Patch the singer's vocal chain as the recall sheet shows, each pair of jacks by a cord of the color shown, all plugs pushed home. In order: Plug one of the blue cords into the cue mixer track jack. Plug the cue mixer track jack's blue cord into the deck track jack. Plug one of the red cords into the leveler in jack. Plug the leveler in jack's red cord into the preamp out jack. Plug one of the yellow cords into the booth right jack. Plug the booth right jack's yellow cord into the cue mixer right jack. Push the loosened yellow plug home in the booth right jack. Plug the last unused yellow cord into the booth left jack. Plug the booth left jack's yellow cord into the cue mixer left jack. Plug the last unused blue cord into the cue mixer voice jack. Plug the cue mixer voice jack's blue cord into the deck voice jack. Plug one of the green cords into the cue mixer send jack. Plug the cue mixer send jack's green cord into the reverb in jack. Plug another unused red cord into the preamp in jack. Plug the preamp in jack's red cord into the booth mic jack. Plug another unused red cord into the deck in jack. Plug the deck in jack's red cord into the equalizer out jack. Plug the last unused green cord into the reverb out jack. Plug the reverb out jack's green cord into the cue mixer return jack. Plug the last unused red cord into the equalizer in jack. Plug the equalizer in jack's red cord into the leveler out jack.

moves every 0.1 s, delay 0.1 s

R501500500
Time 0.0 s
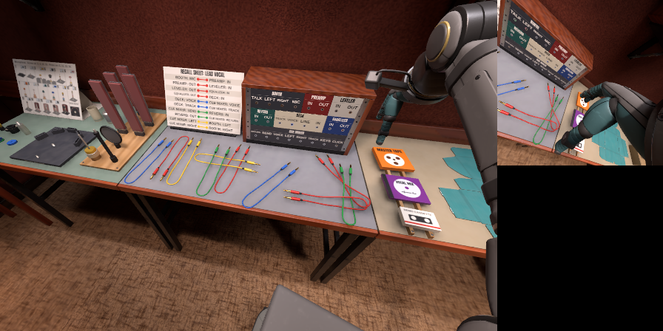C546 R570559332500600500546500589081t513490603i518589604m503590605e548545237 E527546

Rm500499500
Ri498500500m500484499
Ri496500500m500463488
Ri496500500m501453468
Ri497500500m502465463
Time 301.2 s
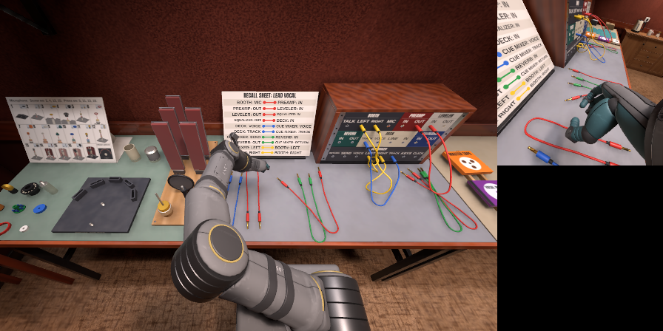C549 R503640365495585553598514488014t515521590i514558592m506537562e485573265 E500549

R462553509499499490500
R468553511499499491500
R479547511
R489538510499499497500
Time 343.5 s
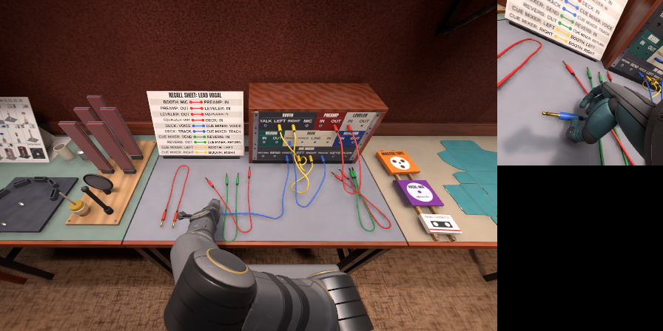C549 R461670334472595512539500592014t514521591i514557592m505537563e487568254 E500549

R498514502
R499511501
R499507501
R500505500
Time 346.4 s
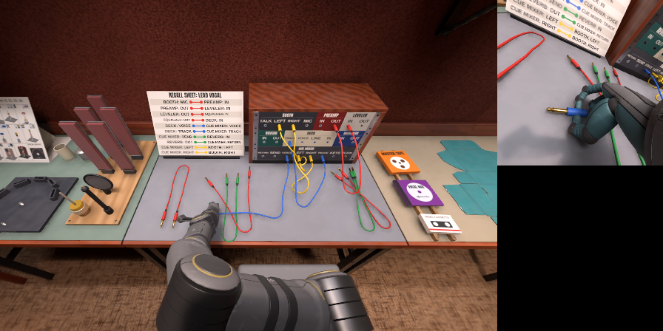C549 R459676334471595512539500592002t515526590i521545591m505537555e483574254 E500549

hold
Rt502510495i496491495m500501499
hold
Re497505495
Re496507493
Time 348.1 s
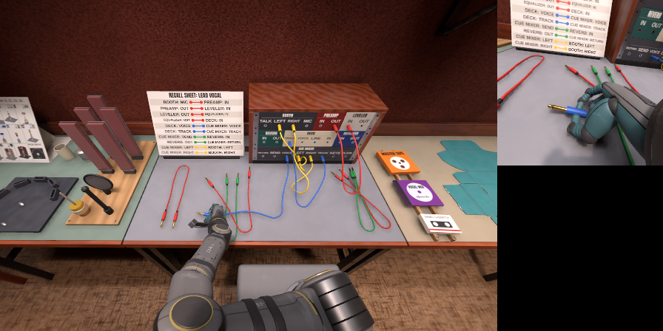C549 R459676335443579524539500592003t516526590i518545591m505538553e478586243 E500549

hold
hold
hold
hold
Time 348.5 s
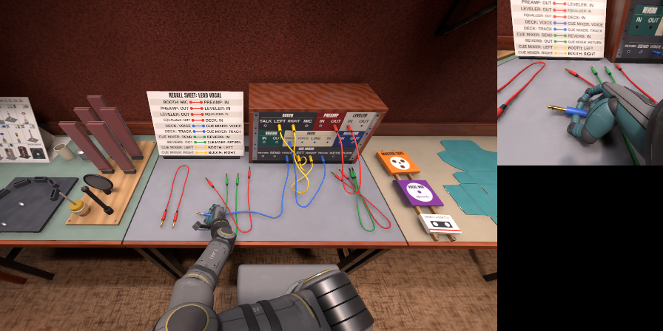C549 R459675335438573527539500592003t516526591i518545591m505538553e477589241 E500549

R501500501
R502497501
R503492501t503511494i499491495
R505484501499501500500t503509495i499493496
R509476502499502500500t501506497i498496498m500500499
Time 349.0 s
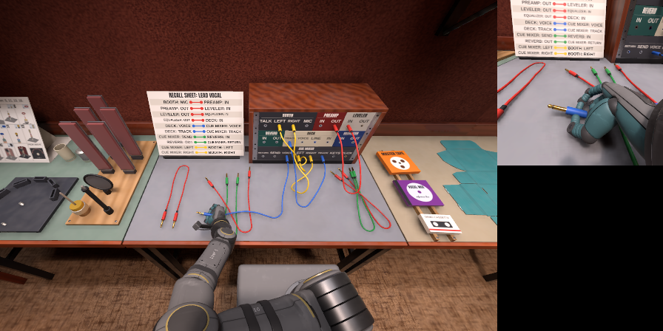C549 R459675335438574527539499592003t516526591i518545591m505538553e477588241 E500549

R518468505497504500500t500504498i499497499
R528462509496507500500
R538458513494510500500
R544456515492513499500i500496498
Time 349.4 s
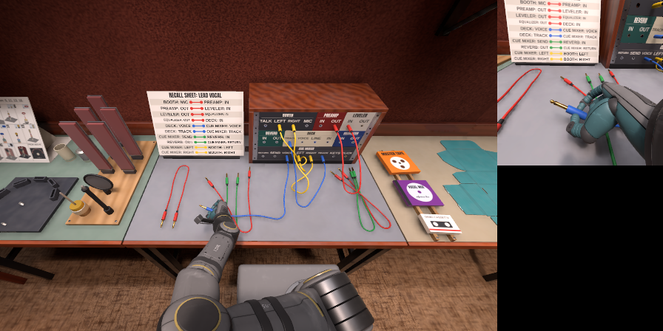C549 R464666336439574527542502591004t517526590i516546592m505538552e482578243 E500549

R548456516490515499500
R550456516489517500500t499505498
R551456516488518501500
R551457515488519501500t499506497i501494497
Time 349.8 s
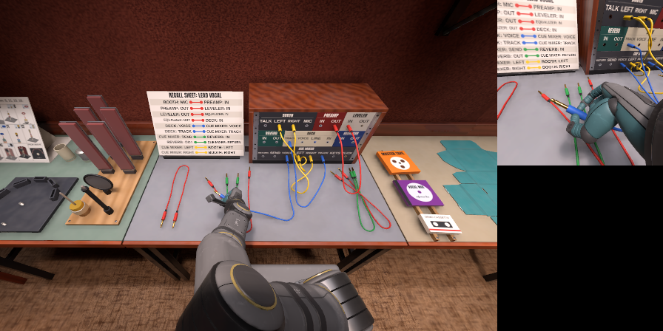C549 R478651341444577529556510582004t517526590i515546592m505538552e496559248 E500549

R551457515487520502500t500507496
R551457514487521503500t501508496i502492496
R551457513486522504500t501509496i502491495
R551457512486522505500t501510495i502490494
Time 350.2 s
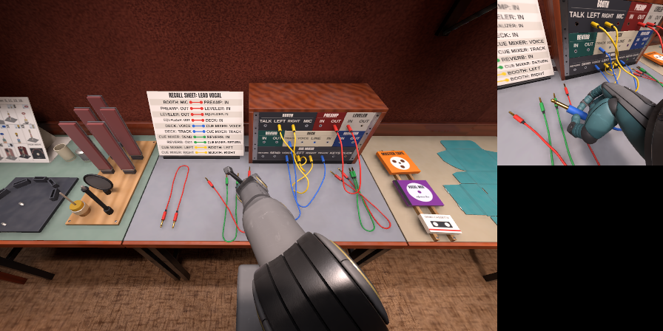C549 R495637345448580530572522566003t516526590i516546592m505538552e514548251 E500549

R551456512487523506500
R551455512488523506500t501511495i501489494
R551455512488523507500
R551456513489522508500
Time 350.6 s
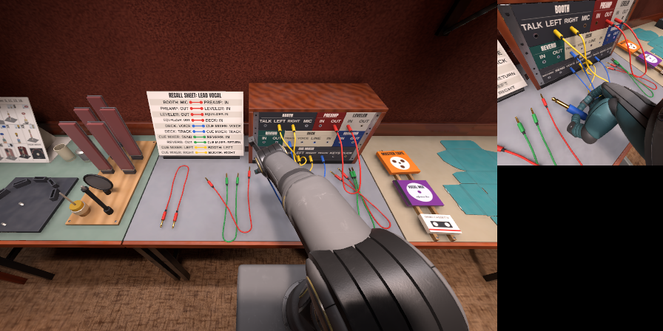C549 R511624349451582530584535542003t516527590i516546592m505538552e524546251 E500549

R554462516490522509500
R557470520491521510500
R559481525491521510500
R560490529492519510500
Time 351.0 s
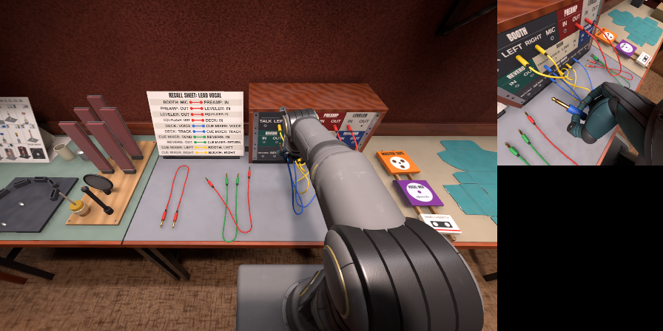C549 R528611354451581532587547515003t516527590i516546592m505538552e529545256 E500549

R560498532493518509500
R559503534495517509500
R554513536496516508500
R546524537497514508500
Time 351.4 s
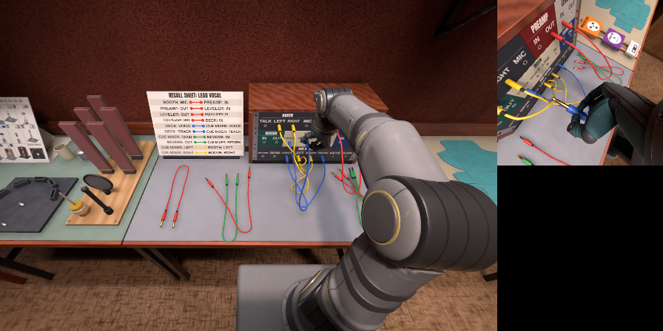C549 R548608364449578536582557493003t516527590i516546592m505538552e545546269 E500549

R532539537497511506500
R519549535498508504500
R506556531
R497558527
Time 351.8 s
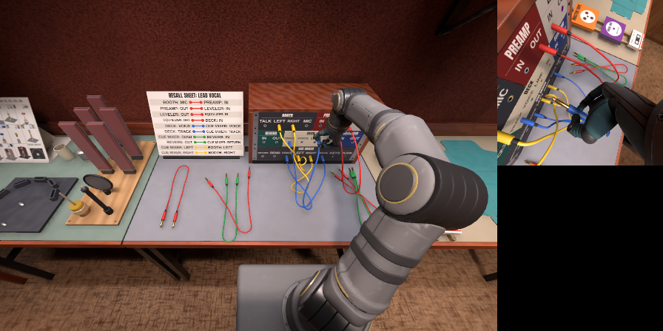C549 R560619375448575540575563480003t516527590i516546592m505538552e558554282 E500549

R490555520
R485548515t499511495
R485535512e502515517
R487522512
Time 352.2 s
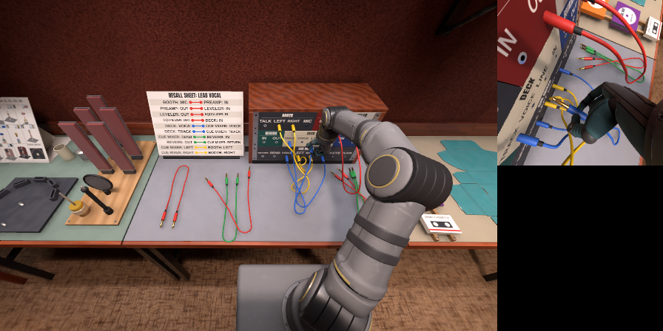C549 R559637383448575541575563478003t516527590i516546592m505538552e560561292 E500549

R492511511t500507497i502492495
R496504510t500505499i501494497
R499501507
hold
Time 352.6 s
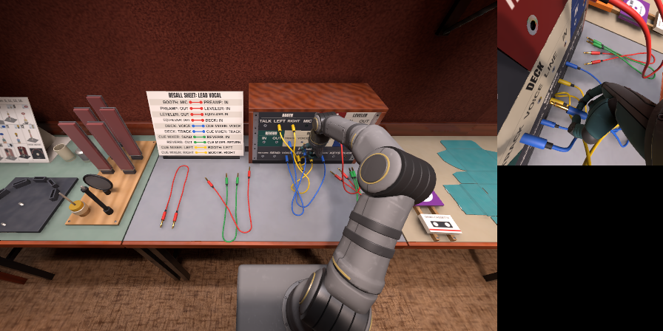C549 R555643387448575541575563479003t515526590i517546592m505538552e561565297 E500549

Rt501506497
R500499501
hold
hold
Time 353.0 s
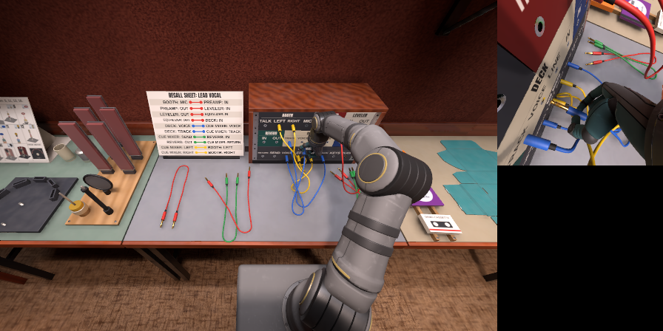C549 R555643388448575541575563479004t515526591i516546592m505538552e561566298 E500549

hold
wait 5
R499503501504500500500
R498506501507500500500
R497509502510500500500
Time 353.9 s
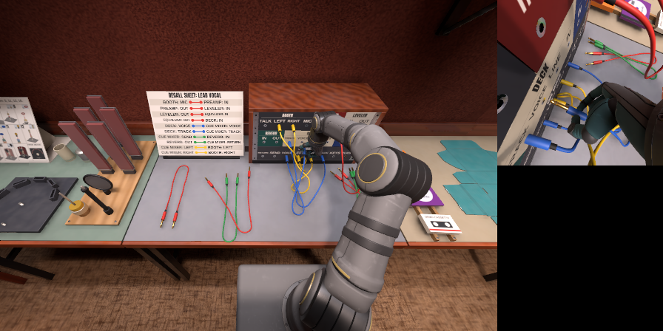C549 R555643388448575541575563479004t515526591i516546592m505538552e561566297 E500549

R497509502510501499500
R498507505
R499504507504500500500
R500501508
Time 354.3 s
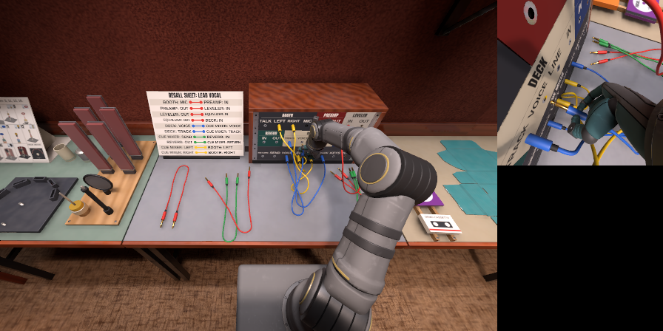C549 R554645389449571549575564485004t515526591i516546592m505538552e560564296 E500549

R500500507
R500499506500500500500
R500498505
R501497504502501500500t500507497i501493496
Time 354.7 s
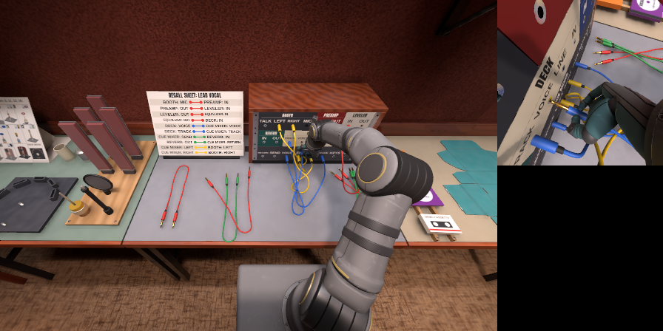C549 R554646391449570550575565486004t515526591i516546592m505538552e560565297 E500549

R502496503503502500500t501508497i502492496
R503495502505502500500t502509496i502491495
R503493502506503500500t502510496i502490494
R503494501506503500500t502508497i500491495
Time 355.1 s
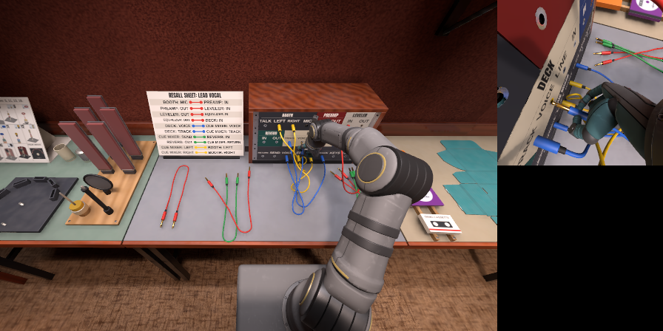C549 R554645392450568553575565487003t514527590i518546592m505538552e560565297 E500549

R503492501506503500500t502509496i500490494
R503494501505502500500t503510495
R503495500504502500500t502507497i502492496
R502497500t501505498i501494497
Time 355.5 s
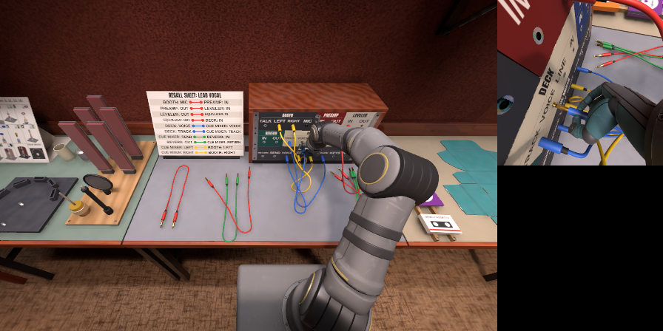C549 R555643392451565558574566489003t514527590i516546592m505538552e559563295 E500549

R501498500
hold
hold
hold
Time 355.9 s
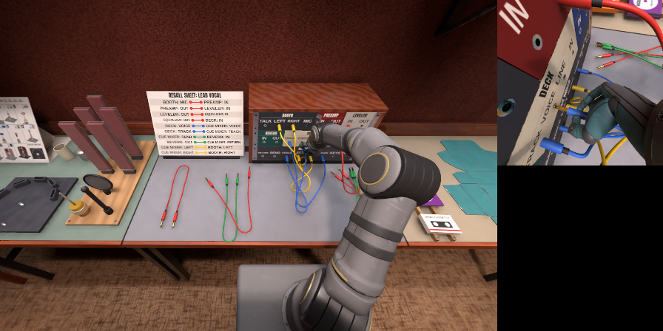C549 R555642392452564560574566489003t514526591i515546592m505538552e559562294 E500549

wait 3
Rt501508496i502492495m500500501
Rt501511495i502490493
R501499501
R500499502t502513494i501488492
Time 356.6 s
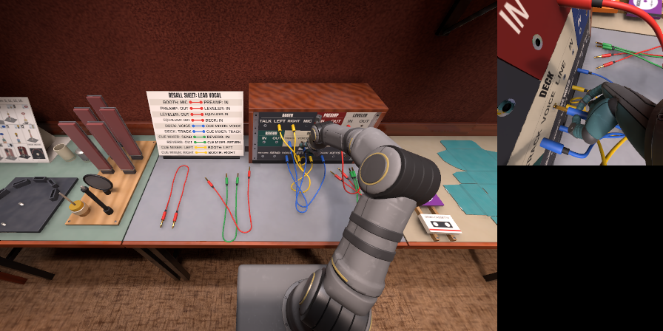C549 R555642392452564560574566489003t514526590i517546592m505538553e559562294 E500549

R500499505t502515493i501486491
R500500508t503517491i502484489
R501500512t503516492i503485490m500500499
R501500515t503511495i502489494
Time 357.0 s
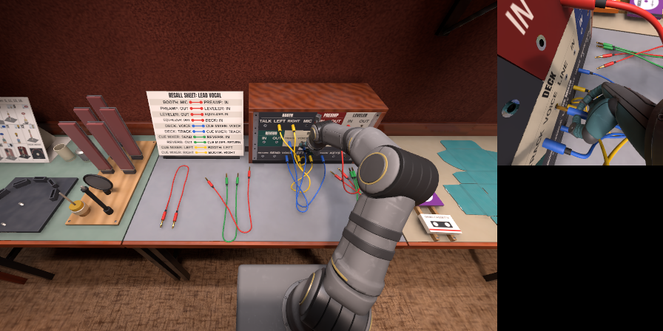C549 R555642394452564560574566489002t514527590i516546592m505538553e559563295 E500549

R501499517t503513493i502487492
R500500518t503515492i503485491
R500499517t505517491i504484489
R500499517t506519489i504482487
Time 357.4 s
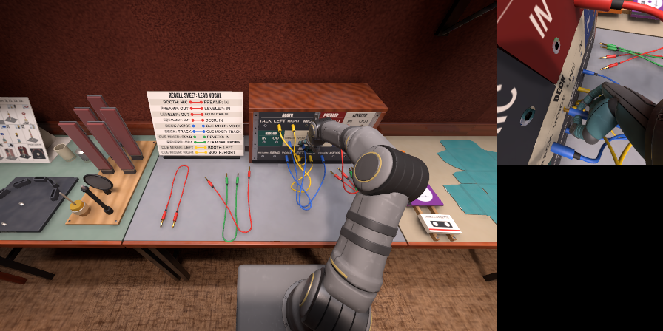C549 R556642398452564560574566489002t512527590i516545592m505538552e559566299 E500549

R500499512t506521487i505481485
R501499510t505522487i505480485m500500501
hold
hold
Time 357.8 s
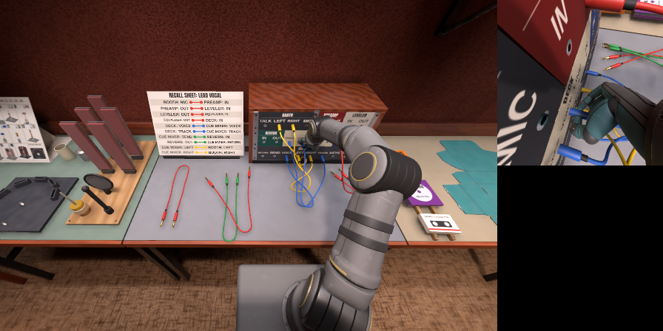C549 R556642401452564560574566489002t512528590i516545592m505538552e559567301 E500549

hold
hold
R500500505
R500500502
R500500499
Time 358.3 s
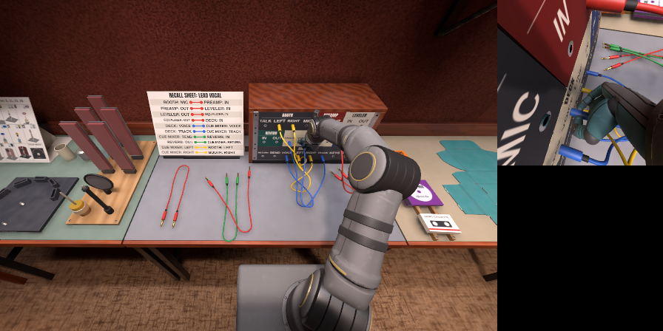C549 R556642401452564560574566489002t511528590i516546592m505538552e559568301 E500549

R500499498
R500499498
hold
R500499499
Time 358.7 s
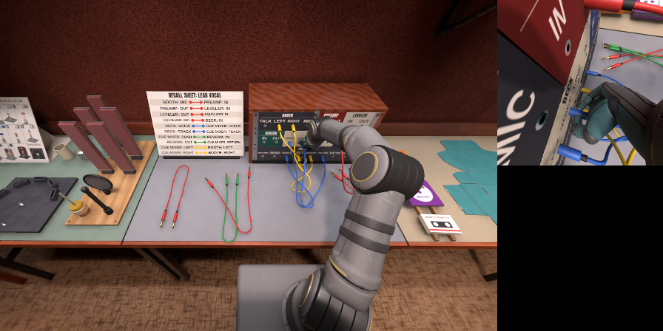C549 R555642399452564560574566489002t512528590i516545592m505538553e559566299 E500549

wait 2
Rt504517490i504484488
Rt501506497i501494497
Rt500499500i500500501
Rt500499500i500501500
Rt500498499i500501499
Rt500498499i500502499
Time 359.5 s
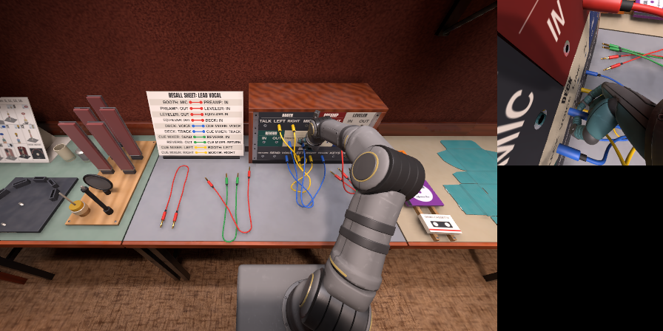C549 R555642399452564560574566489005t512526591i515547593m505538553e559566299 E500549

Rt500494500i499506499m500500501
Rt501493500i499512499m500499505
Rt501496500i499509499m500500505
R501500500t501500500i499504500m500500504
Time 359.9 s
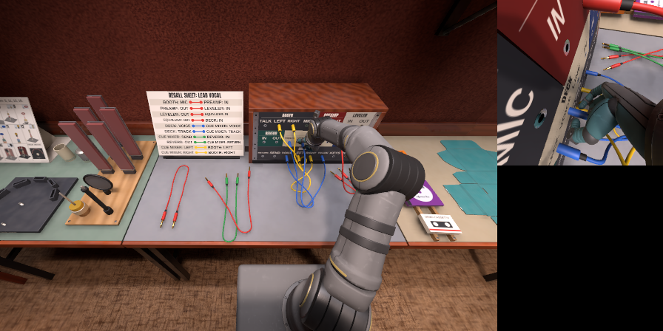C549 R555642399452564560574566489015t513519590i514556592m505537555e559566299 E500549

Rt501502500m500500505
Rm500501505
Rm500501505
Rm500500505
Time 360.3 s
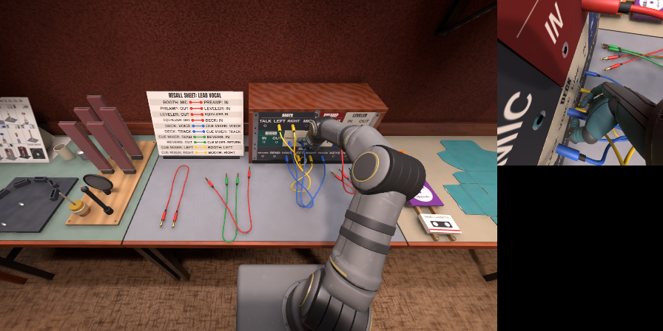C549 R556642399452564560574566489015t514521590i514558592m506537559e559566299 E500549

Rm499500505
R500500499m499500506
R502497497m499501506
R505493493m500501506e505495491
R508488487
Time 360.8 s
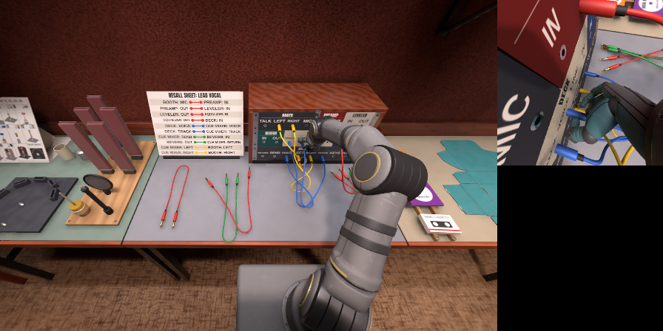C549 R556641398452564560574566489014t514521590i514558592m505537564e559566298 E500549

R512482475m500500501
R514478463m500500499
R512478451m500500498
R508480442
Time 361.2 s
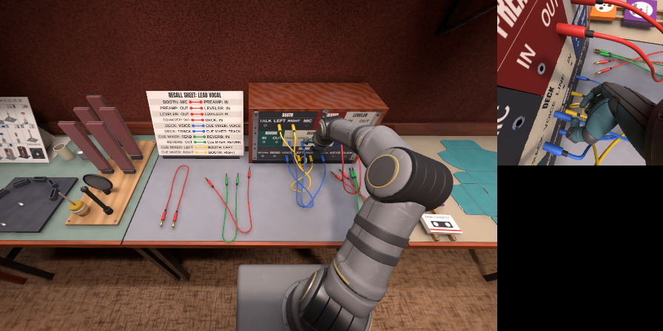C549 R560635390452563561574566490014t514521590i514558592m505537566e560560291 E500549

R505483437m500500498
R503485436m500500498
R502489442
R501492451
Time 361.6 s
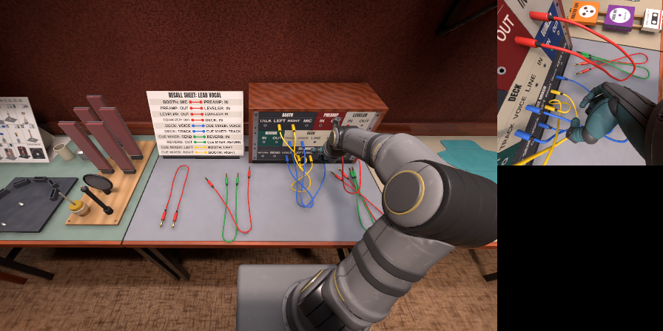C549 R561629370452563561574566490014t514521590i514558592m505537563e554550275 E500549

R500495464
R500496475
R500498486
hold
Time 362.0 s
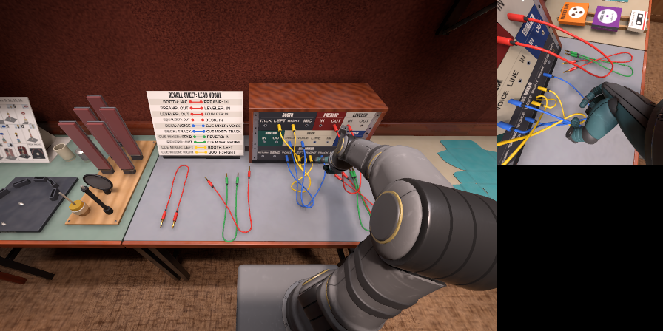C549 R561628358452563561574566490014t514521590i514558592m505537563e543545264 E500549

hold
hold
hold
R500497501t501505500i501495500
R500493501
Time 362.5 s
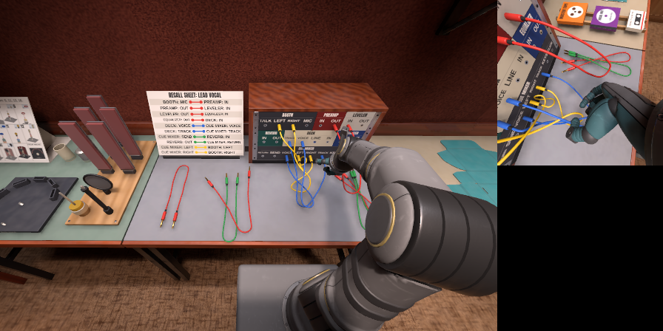C549 R561628357452564560574566489014t514521590i514558592m505537563e541545263 E500549

R500487501i501495500
R501482500i500495500
R501478500t500501500i500495500
R501477500t500501500i501495500
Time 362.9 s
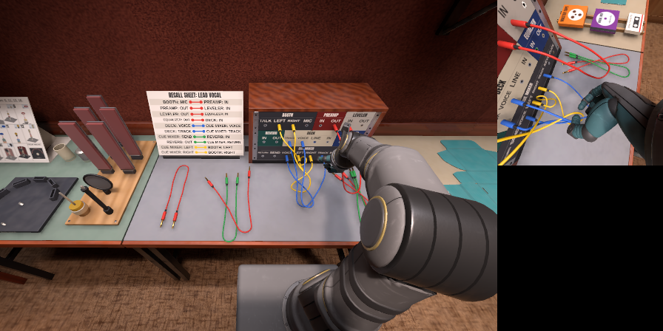C549 R561623357452564560574566489006t515526590i515551592m505537563e539545263 E500549

R500479501t500502500
R500484501t500503500
R500490501t500504500
Rt500502500
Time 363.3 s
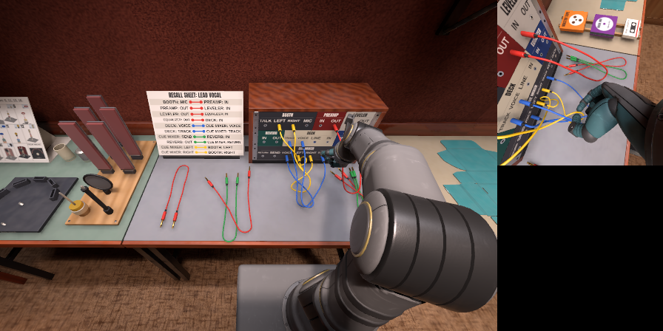C549 R561617357452564560574566489001t515528590i516547592m505537563e536544261 E500549

Rt500502499i500497498m500500499
Rt500501500i499500500
Rt500502499i500498499
Rt500501501i500501501
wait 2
R501500501
hold
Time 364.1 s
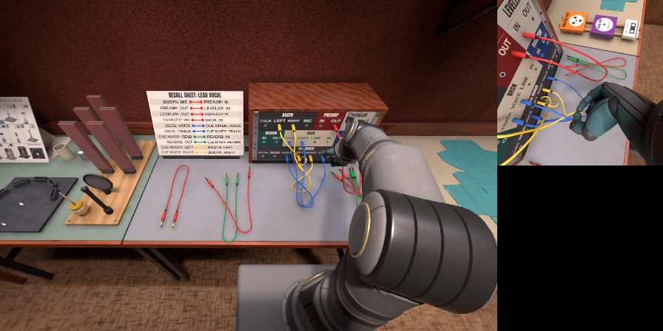C549 R561616357452564560574566489000t515531591i516547592m505537562e535544261 E500549

hold
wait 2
R503498502500499499500
R511494504501499498500
R522489506503498496500
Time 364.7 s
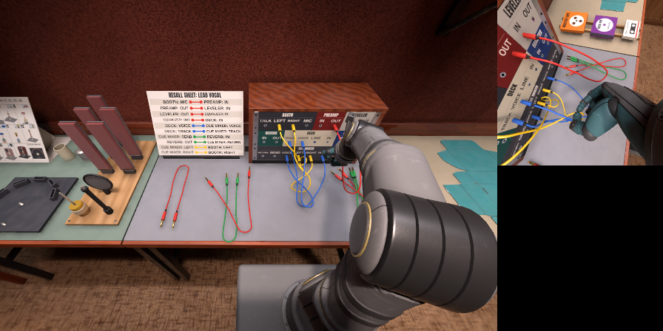C549 R562616357452564560575566490000t515531591i516547592m505537562e536544261 E500549

R537484508504497494500
R551481509504496491500
R566480508503495488500
R578483505501495484500e528504513
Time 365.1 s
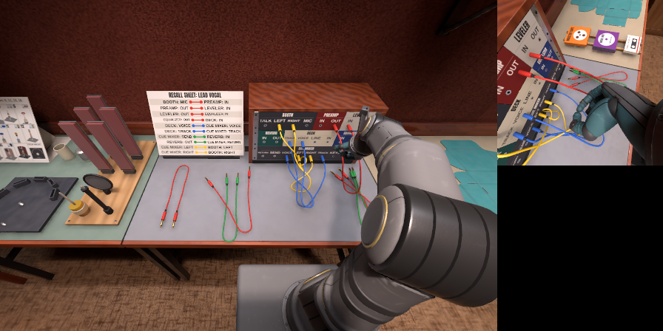C549 R574611360454565561579561495000t515531591i516547592m505537562e540545262 E500549

R588488500499495481500e527505517
R593494494495495477500e525507521
R594498488491496475500e523509523
R591499483487496473500e519511525
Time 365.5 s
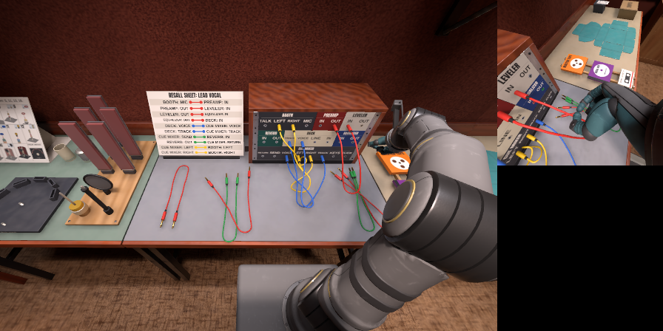C549 R602608359465574557590543499000t515531591i516547592m505537562e549546267 E500549

R583497481485496473500e515511525
R572494481483496475500e510510524
R559492482484496477500e507509521
R545491485486497481500e504507517
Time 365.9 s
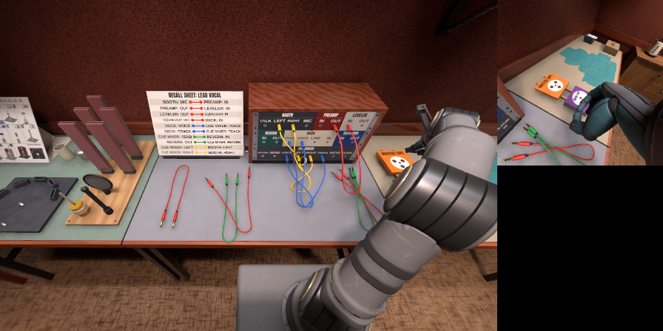C549 R629607352486590542599515499000t515532591i516547592m505537562e554550275 E500549

R530492490490498486500e501505512
R517494495494499492500
R507497498
hold
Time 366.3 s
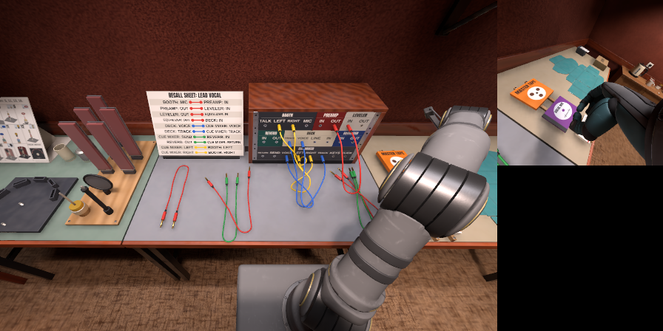C549 R640605349499595531600500501000t515532591i516547592m505537562e556552279 E500549

hold
hold
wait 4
R499506506
R499514512
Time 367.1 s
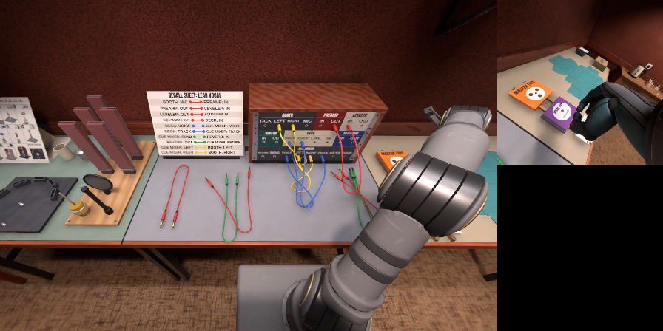C549 R640605349500595531600500501000t515532591i516547592m505537562e556552280 E500549

R499525520
R499534526
R499544530
R499552531
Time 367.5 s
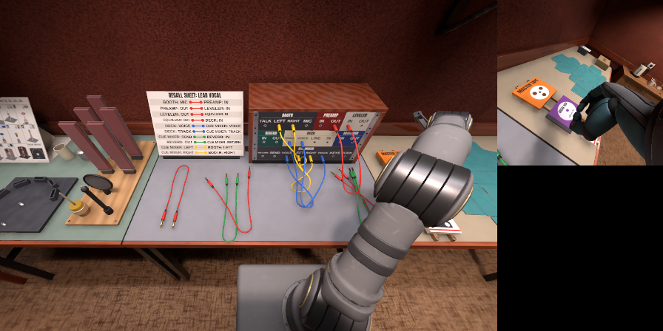C549 R640613355500595531600500501000t515532591i516547592m505537562e557554284 E500549

R498557528
R497560525
R497561521
R496563519
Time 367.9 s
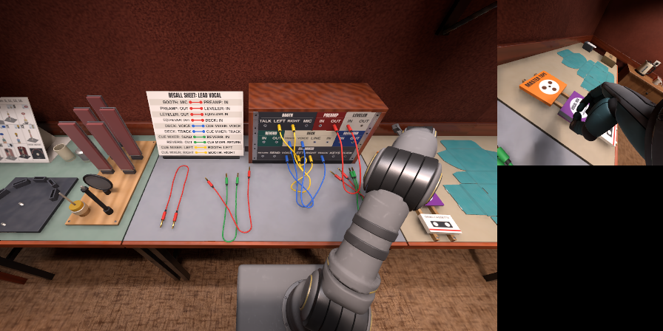C549 R639632364500595531600500501000t515532591i516547592m505537562e560562293 E500549

R494563518
R491562518
R484558519
R477554521
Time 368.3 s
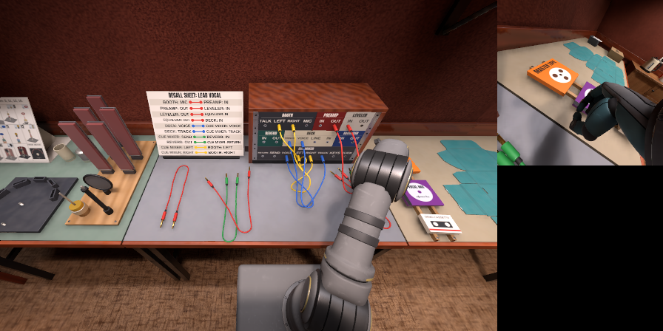C549 R637652370499595531600500501000t515532591i516547592m505537562e561572303 E500549

R467547522
R460538522
R460526518
R466516513
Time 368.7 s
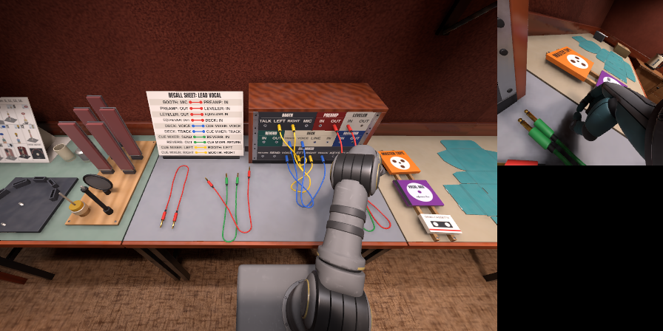C549 R626667377500595531600500501000t515532591i516547592m505537562e556581311 E500549

R476508508
R484504505
R490502503
R494501501
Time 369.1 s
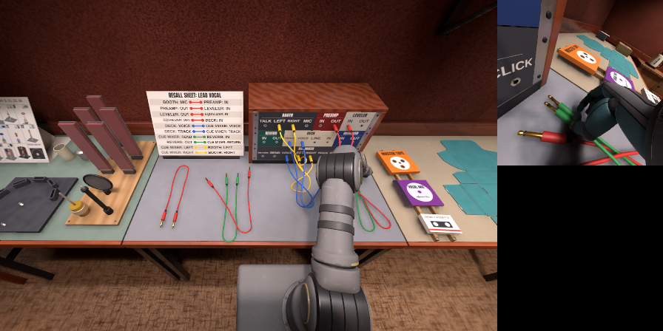C549 R618670380500595531600500501000t515531591i516547592m505537562e549584314 E500549

hold
R499500500
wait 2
Rt500495500i499506500
Rt499490501i498511500
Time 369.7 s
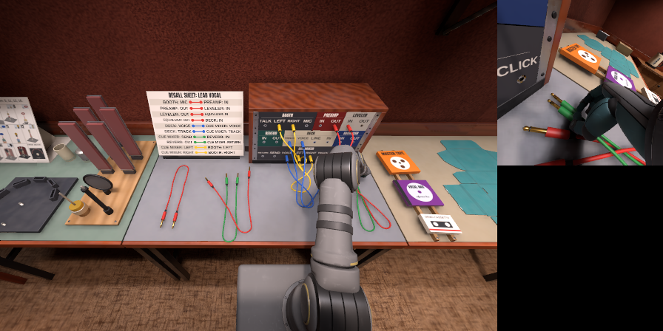C549 R617671380500595531600500501000t515532591i516547592m505537562e548584314 E500549

Rt499490501
hold
Rt500498499
hold
